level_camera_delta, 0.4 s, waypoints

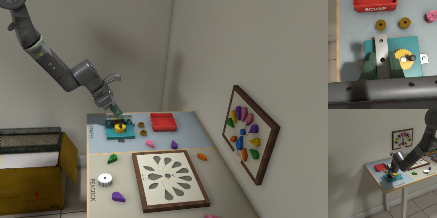R -119 617 1055, 56 82 13, 22 0 -98, 23. Camera 680, 5 48 88, 100 -10 0

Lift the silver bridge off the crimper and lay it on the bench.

R506472510499500500490
